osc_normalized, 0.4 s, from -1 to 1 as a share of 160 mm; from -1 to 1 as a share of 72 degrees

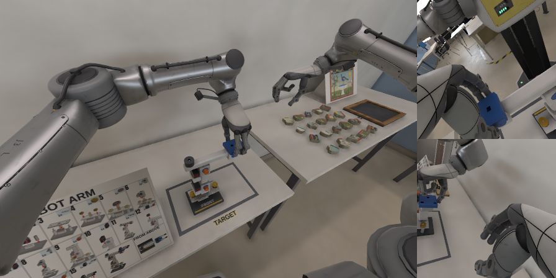R 621 -433 351, -9 26 -96, 50 85 18, 38, tips 14 23 134, 25 78 135, 7 77 136, -11 43 72. L 490 -179 273, -3 -4 -100, 97 25 -4, 54, tips 13 -15 134, 27 -85 135, 7 -86 135, -11 -46 60. Base. Camera 139 -21 634, 74 -15 -66, -20 -98 0

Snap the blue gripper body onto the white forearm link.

[0.000, 0.000, 0.000, 0.000, 0.000, 0.000, 0.27, 0.000, 0.000, 0.000, 0.000, 0.000, 0.000, 0.000, 0.000, 0.000, 0.000, 0.000, 0.000, 0.000, 0.000, 0.000, 0.000, 0.000, 0.000, -0.27, -0.009, 0.047, -0.001, -0.005, -0.046, 0.003, 0.000, -0.046, 0.004, 0.000, 0.007, 0.043, 0.000, 0.000, 0.000]
